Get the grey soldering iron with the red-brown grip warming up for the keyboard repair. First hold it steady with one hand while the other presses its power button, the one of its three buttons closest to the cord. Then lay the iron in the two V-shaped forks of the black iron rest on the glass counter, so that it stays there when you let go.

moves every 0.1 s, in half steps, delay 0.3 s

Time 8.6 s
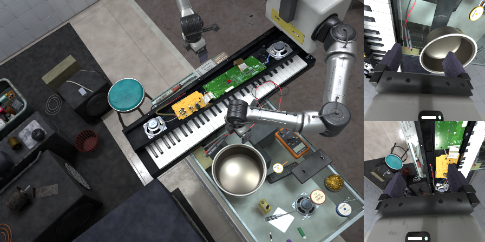C564 R467797466500600500556500417094e457765546 L505818381500600500556500417094e586782372

hold
B500496502
B500487507
B500475514
B499462520
B499452525
B498444529
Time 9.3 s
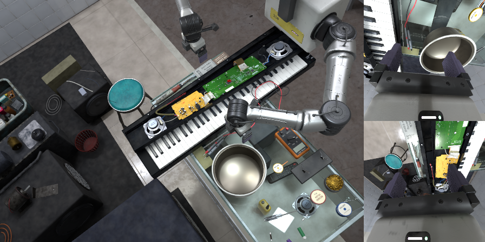C564 R466797468500600500558500419094e453765548 L506818383500600500558500419094e586782376

B496439532
B495438534
B493439533
B491442531
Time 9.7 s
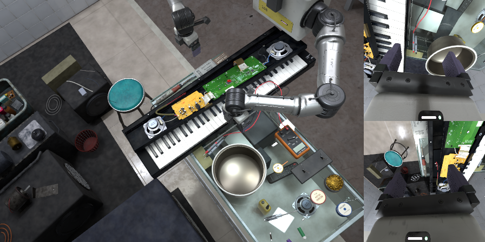C564 R457797478500600500565500424094e438765556 L504818397500600500565500424094e585782397

B492448528
B492457524
B493468518
B496479512
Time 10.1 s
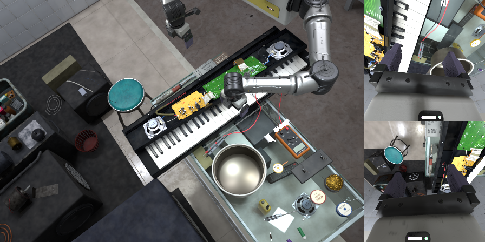C564 R449797489500600500572500430094e423765565 L504819413500600500572500430094e584782420

B498491506
hold
hold
hold
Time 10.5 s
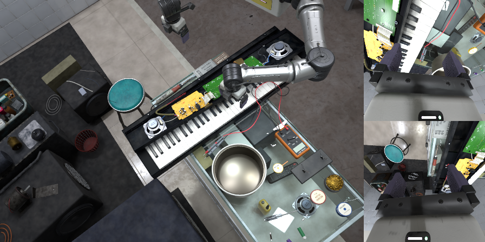C564 R446797493500600500575500433094e417765568 L503819419500600500575500433094e584782430

hold
hold
hold
R492508498500506496460 L490500506500502500460
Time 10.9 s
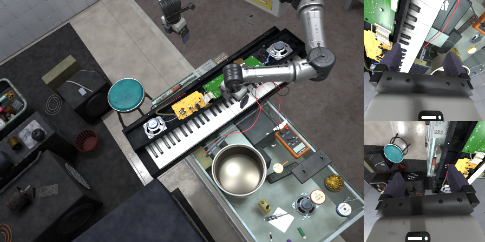C564 R446797493500600500575500433094e417765568 L504818419500600500575500433094e584782429

R482516499498512490460 L477502513498502500460
R470524499495520484460 L459504522498504500460
R460530500495526482460 L449504530498504500500
R456534498495528480460 L440504537496506502500
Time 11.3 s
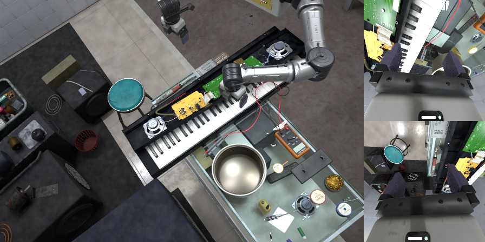C564 R445799492504600499572497430090e416766569 L502819420500600499574500433094e582782430

R456536496493530478460 L434504539494506502460
R456538494493530476460 L430506539496506500461
R456536492493530476460 L430506541496506500500e433494517
R459536490493530478460 L430504541496508502500e435494519
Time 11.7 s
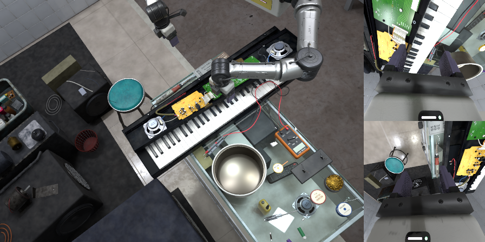C564 R436806492518598493554484417054e412774574 L489820428499600497571498430067e570783431

R461536488495530478464 L430504539496508502500e435494523
R461536486495528478500 L432506539496506502500
R461534482493530478500 L432504541496506502500
R465534480493530478500 L430504541496506500500
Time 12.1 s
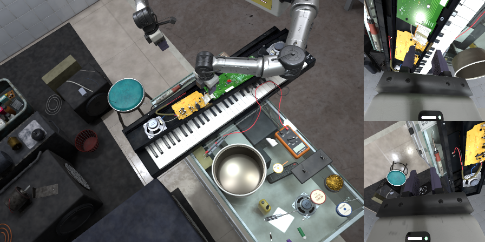C564 R426814490532593483530473409018e410782579 L473821436499600494567497426037e555782435

R465536478493530478500 L430506541494506500500
R467536476493530478500 L430506539494506502500
R469536473493530478500 L432506539496508502500
R471534471493530478500 L432510539496508502500e438498547
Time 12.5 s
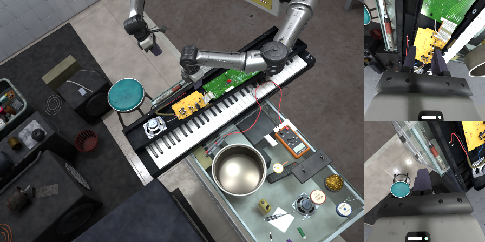C564 R418822485542586470504466406000e409790580 L458822445498600491564494423037e540782443

R470534467493530478500 L434518539496506500500
R472534465493530478500 L438530537496506500500
R472534463495530478500 L444544535496504502500
R474534461495530478500e509526484 L455556528498504502500
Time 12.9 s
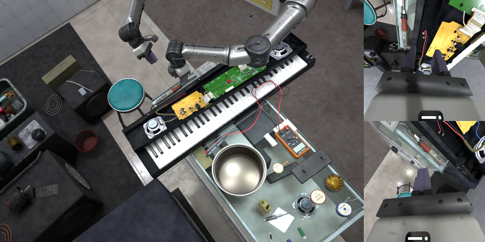C564 R412829479547576456476463410000e409797578 L443824454497599488560492420037e526782453

R476534459493530478500e509528480 L465564520
R476534459493530478500e511534479 L475568513498502500500
R478534461493528478500e513534479 L484566511
R482526467495522482500 L490552506
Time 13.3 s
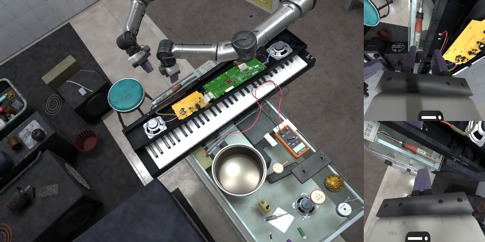C564 R406837470548566442451466420000e411804574 L432836460496599487558492419037e516789463

R487518475495516488500 L494538502
R491510486498510494500 L496520500
L500510500
L500502500
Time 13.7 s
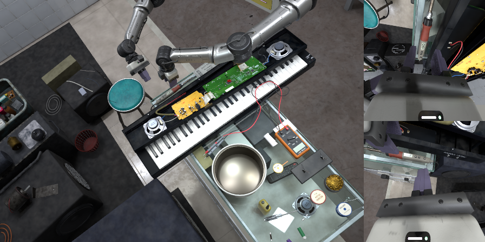C564 R402843463546557432434471431000e414810569 L430848462496599486557491419037e513796466

hold
hold
R504502496 L502514498500500502500
R508504492 L504530496
R511506487500502500500 L506540494498500502500
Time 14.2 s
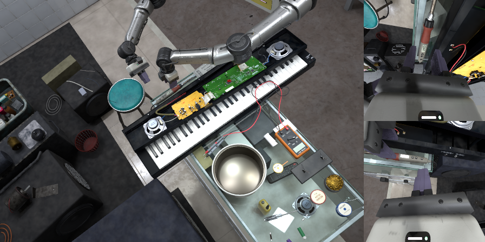C564 R401843463545557431432471432000e414810569 L430849462496599486557491419037e513797466

R511508485 L502542494
R511508485 L500542494
R511508487 L498540494
R512506489 L498534494
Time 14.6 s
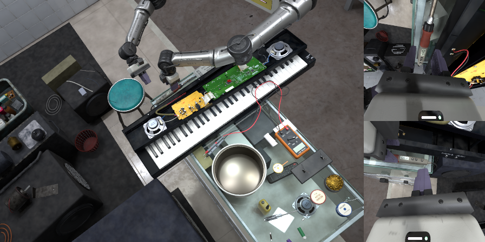C564 R403844461544557431432471433000e415811567 L430855461494599485557491419037e514801466

R508504492 L498530498e498510508
R504502496 L500518498
hold
hold
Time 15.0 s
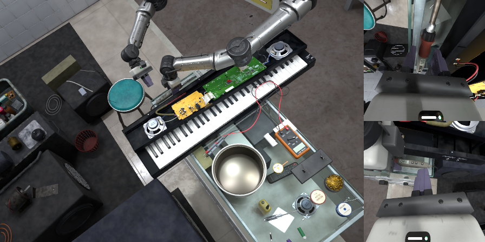C564 R406845458544557431432471433000e416811565 L430864459494599485557491419037e513805468

L498498500500500500464
hold
hold
hold
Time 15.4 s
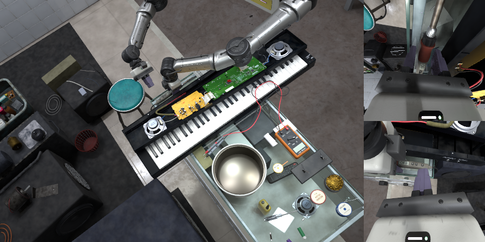C564 R406846458544557431432471433000e416812565 L430865459494599485557491419037e513805468

hold
hold
hold
hold
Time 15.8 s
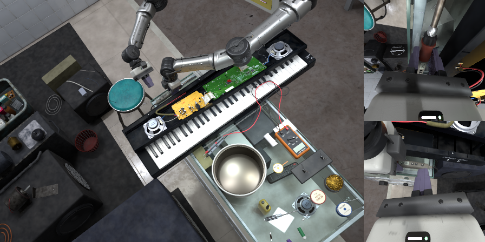C564 R406846458544557431432471433000e416812565 L430865459494599485557491419023e513805468

R509508484
R520516465
R534524448 L502500500
R535528444498500500500
R528532459
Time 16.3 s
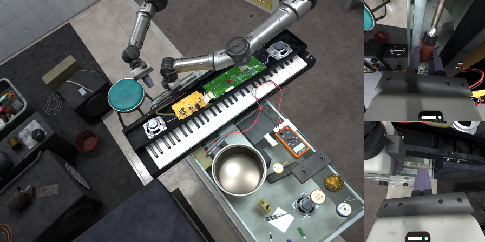C564 R407847456544557431432471433000e417812562 L430865459494599485557491419023e513805468

R515534477500500500500
R504528492
R502518498
R500510498
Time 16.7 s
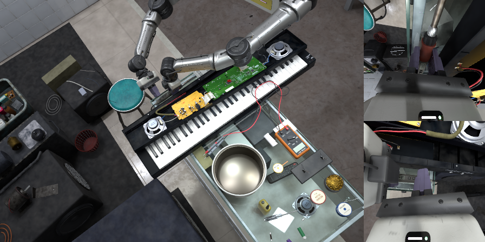C564 R413853446545556430432471433000e424816552 L430865459494599485557491419023e513805468

R500508500
R500506500
R500502502
R498486504
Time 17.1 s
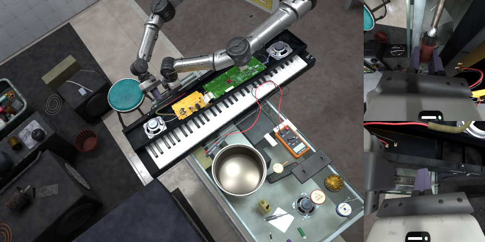C564 R414857445545556430432471433000e425818551 L430865459494599485557491419023e513805468

R494466510
R478452533
R463450556
R455452570
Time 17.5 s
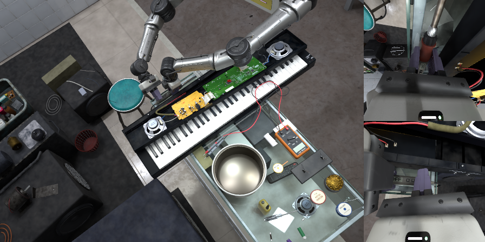C564 R414855445545556430432471433000e423816553 L430865459494599485557491419023e513805468

R457454568
R466464552e476476549
R478474535
R489486517
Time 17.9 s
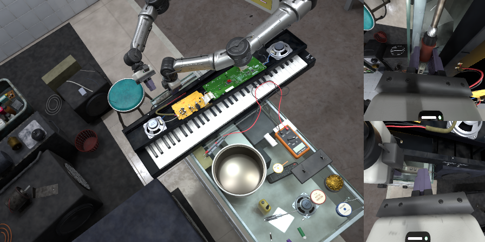C564 R406844458544556430432471433000e415811567 L430865459494599485557491419023e513805468

hold
hold
hold
R508508490
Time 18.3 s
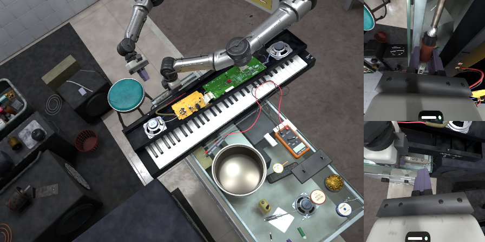C564 R401839464544556430432471433000e413808571 L430865459494599485557491419023e513805468

R515516479
R522524467
R528528459
R530528453
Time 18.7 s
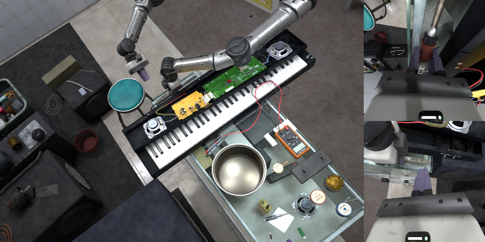C564 R402841462545556430432471433000e414809569 L430865459494599485557491419023e513805468

R530530453
R530532455
R530532459
R521532469
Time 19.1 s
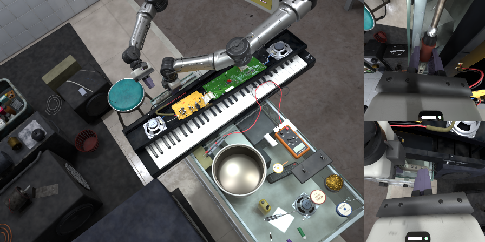C564 R408846453545556430432471433000e419813560 L430865459494599485557491419023e513805468

R511530481
R504520494
R500510500
R500502500
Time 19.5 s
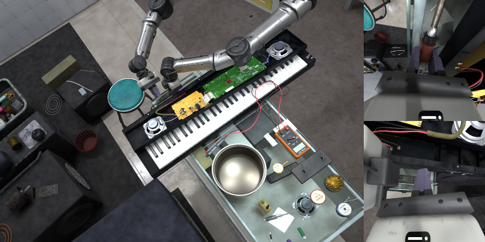C564 R414854445545556431432471433000e424816552 L430865459494599485557491419023e513805468

hold
hold
hold
R500500498
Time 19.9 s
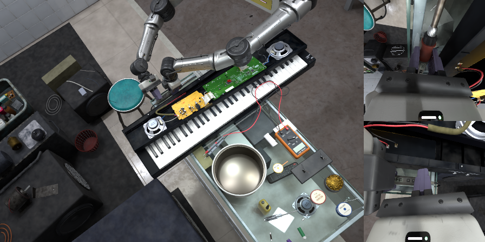C564 R414856445545556430432471433000e424817552 L430865459494599485557491419023e513805468

R502500496
R502502498
R500506500
R498510500
R500508500
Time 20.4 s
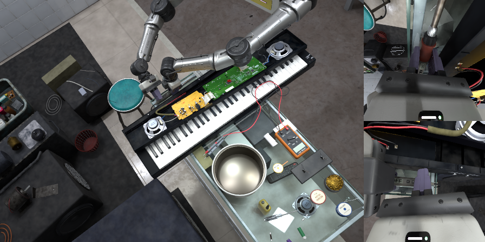C564 R414856444545556430432471433000e425817551 L430865459494599485557491419023e513805468

R500506500
R500502500
R498486504
R492466510
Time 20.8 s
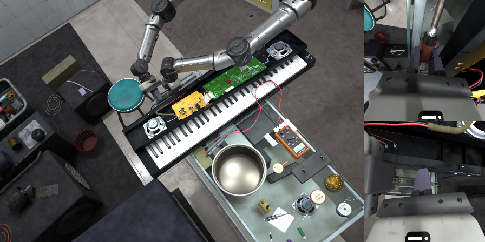C564 R414857444545556430432471433000e425818551 L430865459494599485557491419023e513805468

R478454533
R465450558
R455452570
R457454566
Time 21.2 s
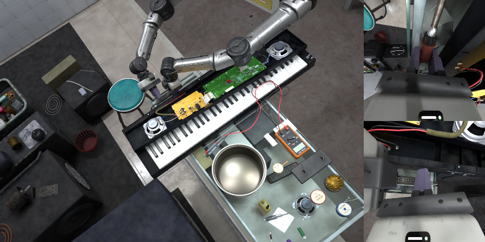C564 R412851447544556430432471433000e421815555 L430865459494599485557491419023e513805468

R466464552
R478476535e483480529
R491488516e493488516
Re498496504
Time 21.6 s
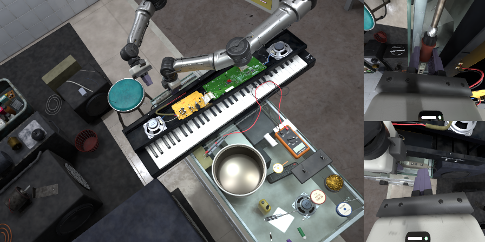C564 R403841461544556430432471433000e414810569 L430865459494599485557491419023e513805468

R500500500
hold
R500500500
hold
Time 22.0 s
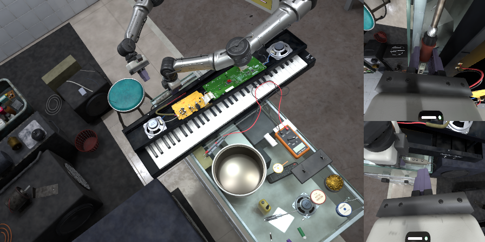C564 R402840463545556430432471433000e413808571 L430865459494599485557491419023e513805468

R496496506500500500540 L500490502
R491488514500500500540 L502470504
R485482523500500500540 L502442508
R483478527500500500540 L503418512
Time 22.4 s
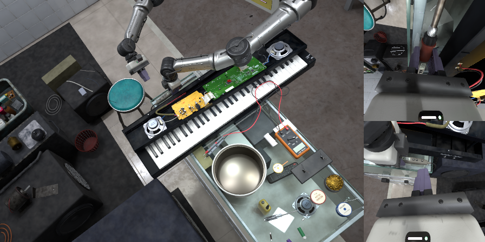C564 R402839464545556430432471433000e413808571 L430864459494599485557491419023e513805468

R481478527500500500540 L507400512
R483478525500498500540 L511396512
R487482519500500500540 L520396503e521434477
R494490510500500500540 L534400492
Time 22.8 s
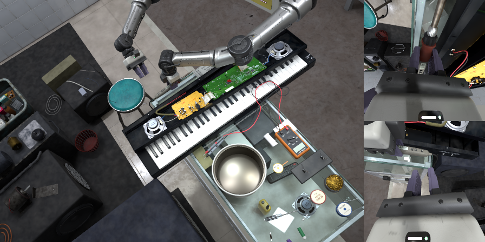C564 R398835469544556430432471433028e411806576 L431848462494599485557491419023e515796464

R498498504500500500540 L549410478500500502500
R500500500500500500539 L566428463
L580450450
L585470442502502502500e585482436
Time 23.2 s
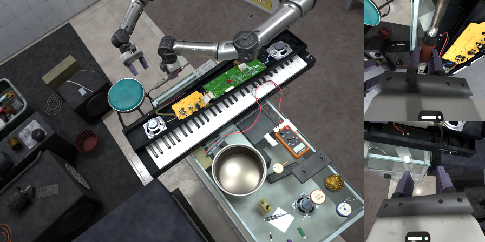C564 R396832472544556430432471433064e410805579 L438826461493599485557492418023e522783457

L587486438e591490440
L587496434e594502446
L587500434e592502454
L587502434500500502500e596506457
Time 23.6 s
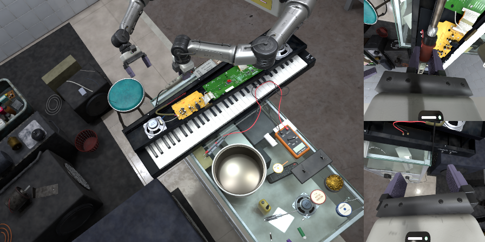C564 R396832472544556430432471433094e410805579 L456818449492599486556493418023e540779443

L587500434e596508463
L587500434502500502500e591502472
L587500434
L587500436500500502500
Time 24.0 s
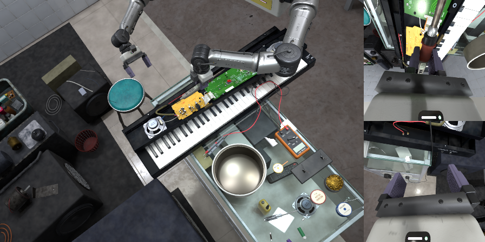C564 R396832472544556430432471433094e410805579 L475818435490599486556494418023e561780434

L587498436
L587500434500500502500
L587500434
L587500436e578506500
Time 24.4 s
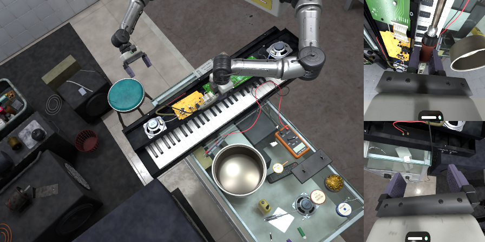C564 R396832472544556430432471433094e410805579 L494819420489599487556495417023e581782430

L587500436500500502500e574498505
L587500434
L587500434
L587498436500500502500
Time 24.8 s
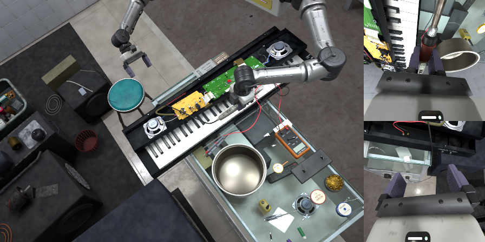C564 R396832472544556430432471433094e410805579 L513819406487598487555496417023e598783430

R500500500 L587498436
L587500436500500502500
L585500434
L585498434e537498512
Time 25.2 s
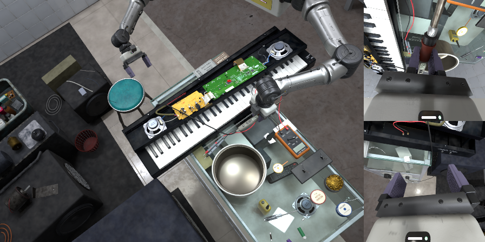C564 R396832472544556430432471433094e410805579 L533819392486598488555498417023e612786432

L587498436500500502500e535496512
L587498436
L587508436
L585520436498500502500
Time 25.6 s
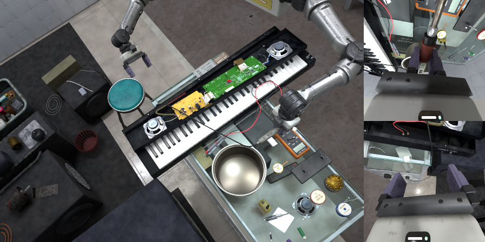C564 R396833472544556430432471433094e410805579 L552818378484598489555499416023e621786435

L579536440
L572552449
L560570457
L548584466500500500500
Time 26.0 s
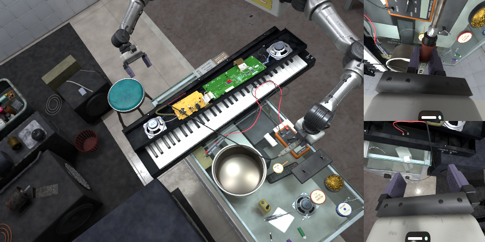C564 R396833472544556430432471433094e410805579 L570823364483598489554500416023e624788436

L535582476e494520494
L521566485
L512542489
L504520496
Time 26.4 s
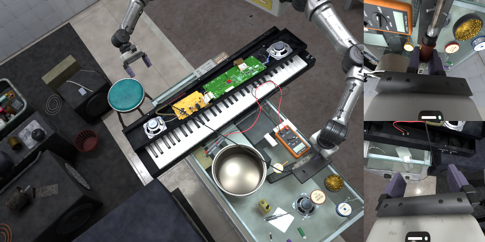C564 R396833472544556430432471433094e410805579 L581840357483598489554500416023e624793436

hold
hold
hold
hold
